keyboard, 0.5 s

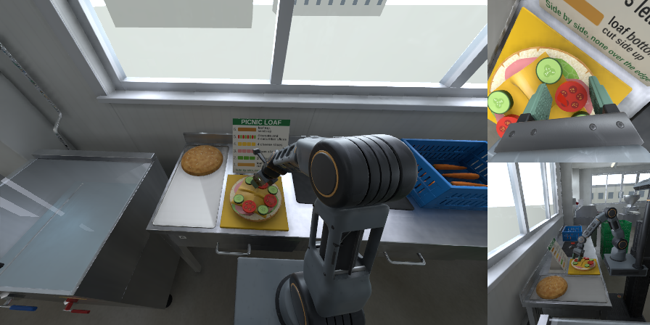R 74 580 456, -27 91 31, 74 -1 67, 63. Base. Camera 648, 0 72 70, 100 0 0

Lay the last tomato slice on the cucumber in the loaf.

> d40 r19 w4 k1 e4 z4
